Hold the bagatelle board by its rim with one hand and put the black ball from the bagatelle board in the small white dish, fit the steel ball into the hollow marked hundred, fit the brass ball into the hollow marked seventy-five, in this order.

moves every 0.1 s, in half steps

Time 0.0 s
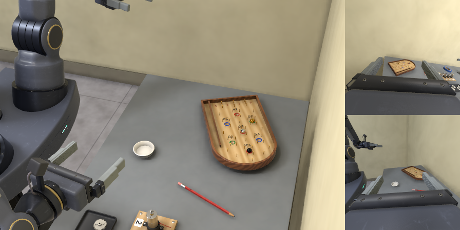C542 R457655400549512586587493452110e389585372 L472648544584507446449480417110e411574543

R498498500500500500460 L498498500500500500460
R506502503500502500460 L501502494502504502460
R519506510498502500460 L510506483504508504460
R540514520498504502500 L523510467509516505500
R561522528496508504500 L533516452513522509460
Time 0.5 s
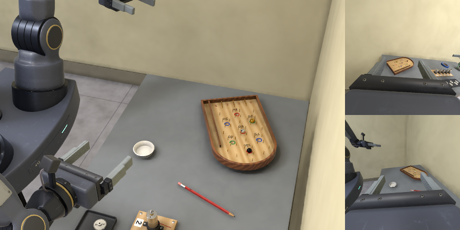C542 R464657402551514585586494450092e391586372 L476650539579512440442482421081e411574543

R576526534496510504460 L540522439517526510460
R582526535494512503460 L541526435519528512460
R582528535494512505460 L543528435519528512464
R583528537494512505463 L543528435521526510500
R583528537496512504500 L545530435523524510500
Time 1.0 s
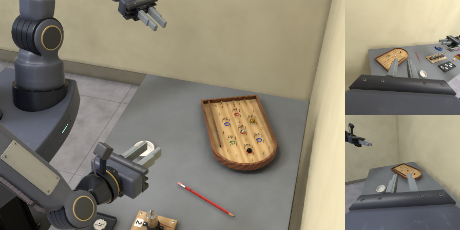C542 R484664411557519580582495443027e404591374 L487656524562529427427488433024e412574544

R585528537496512504500 L547532431527524509500
R585530537494514505500 L551534430529524509500
R585530537494514505500 L551536430529522507500
R585528537494512505500 L551536430531518505500
R582528535494512503500 L551536432533516504500
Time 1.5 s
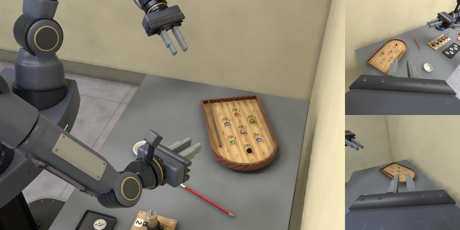C542 R509673422565525572575496434019e418598378 L502667503542555427414499449024e421578549

R582528535494512503500 L551536432534514502500
R584528535494512505500e554536538 L553536434534512500500
R582528533496512504500e553536543 L551536436534510500500
R582530535496512504500 L552538438536510500500
R582534535494512505500 L552542438536510498500
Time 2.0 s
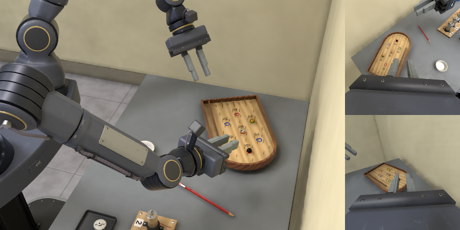C542 R532682432570530564568497427019e433608388 L516677486534576444409513461024e438583544

R580536535494512503500 L550546440536510496500
R578540536494512503500 L548552442536510496500
R576546532496514504500 L544558447536510498500
R565550527496512504500 L538564458534510500500
R553550524496510502500 L529568467532510501500
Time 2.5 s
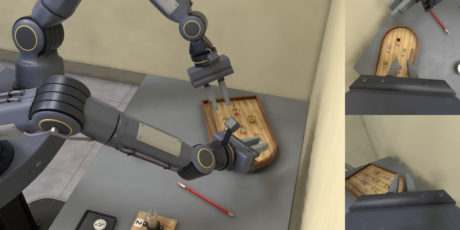C542 R551694440575536556561496421019e444623399 L529693472531589467406524477024e455588520

R538542520496508502500 L520562478526508501500
R523530512496506500500 L509546489518506502500
R511518505498504500500 L504528498510504501500
R502510502 L500514500506504501500
R500502500500502500500 L498506500
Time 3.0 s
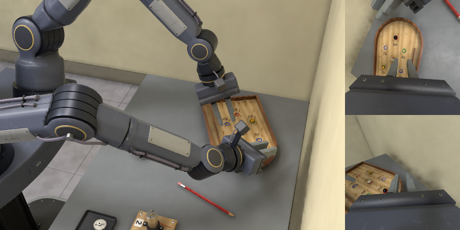C542 R556700443576538553558496419019e448632404 L531703470528593477404525485024e462594507

hold
R498500500
hold
hold
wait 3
R494496499 L496496498
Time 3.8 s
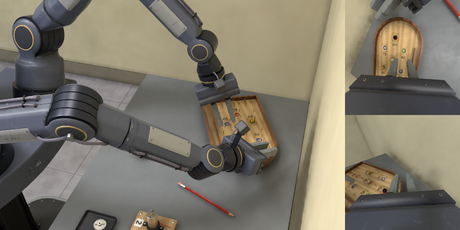C542 R556701443577538552558496418019e448632404 L531703470528593477404525485024e462594507

hold
hold
hold
R494510503 L498498500
R492526505500502498500
R495538507
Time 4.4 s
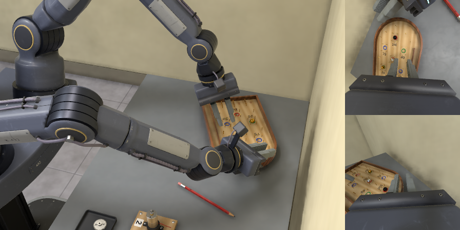C542 R556703443577538552557495418019e449633404 L531703470528593477404525485024e462594507

R499540506500502500500
R500530504
R500520502
R500510500
R498504500
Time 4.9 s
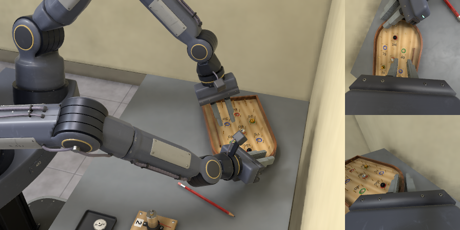C542 R556711444577538551557495418019e450640404 L531703470528593477404525485024e462594507

hold
hold
R498498498500500500481
hold
hold
R496498500
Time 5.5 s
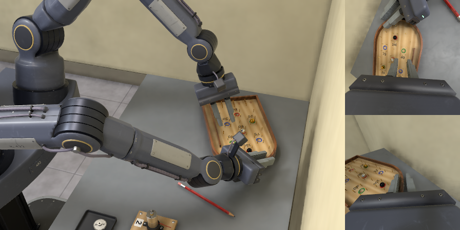C542 R556711444577538551557495418016e450640404 L531703470528593477404525485024e462594507

hold
hold
hold
hold
L512502483505500508500
L530506463512500517500
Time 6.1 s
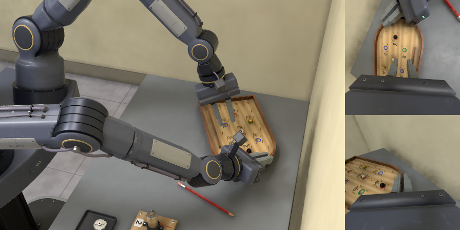C542 R556711444577538551557495418007e450640404 L532703469526594478404523485024e462595505

L543510447517502524500e543568437
L544512445517502526500
L543520447517502524500
L537532452514502521500
L526540465510500515500
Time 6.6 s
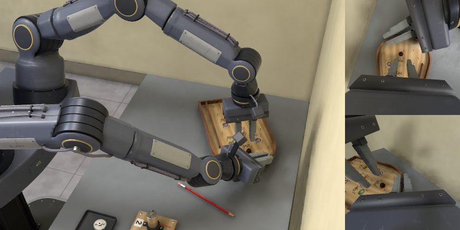C542 R556711444577538551557495418007e450640404 L543708455504600493401503489024e474619488

L512538483505500508500
L502528496
L498516500
hold
hold
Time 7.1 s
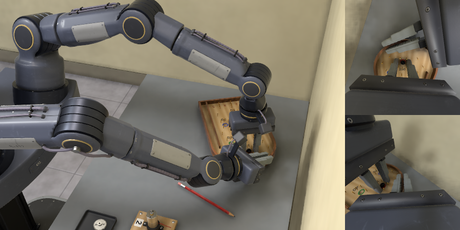C542 R556711444577538551557495418007e450640404 L545715453501600495401500489024e477629485

L498500498500500500486
hold
hold
hold
hold
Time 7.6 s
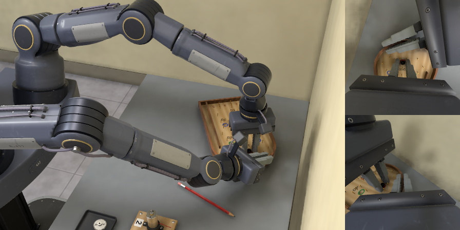C542 R556711444577538551557495418007e450640404 L545715453501600495401500489017e477629485

hold
hold
L498490500500500498497
L496474500
L488448501498498500500
L472432503498496500500
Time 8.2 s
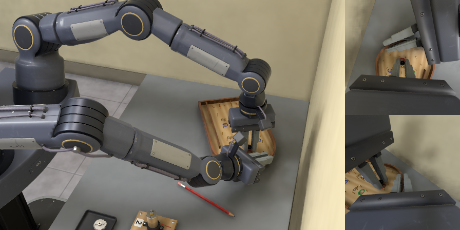C542 R556711444577538551557495418007e450640404 L544710453501600494401500488012e475625486

L446448506496490498500
L418476507494486497500
L401492511492484497500
L393496512490482497500
L389498512490482499500
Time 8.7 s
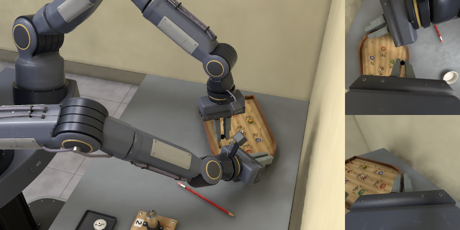C542 R556711444577538551557495418007e450640404 L523703455505599488403502476012e463600492

L387500512492482499500
L385500513492480497500
L384500511492480497500
L385498513490480499500
L387498512490482499500
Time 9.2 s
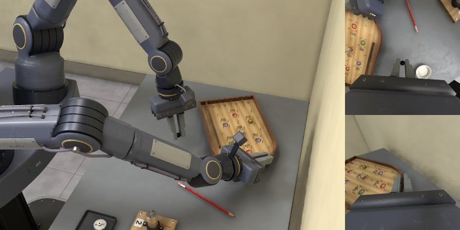C542 R556711444577538551557495418007e450640404 L494703458510598481409501459012e448584497

L391502512492482497500
L396508509492482497500
L424520508494488499500
L458532507498494500500
L484532502
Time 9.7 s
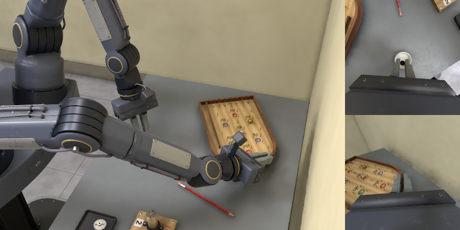C542 R556711444577538551556495418007e450640404 L473707461515596476415501448012e441579498

L496518498
L498506500
hold
hold
L498502500
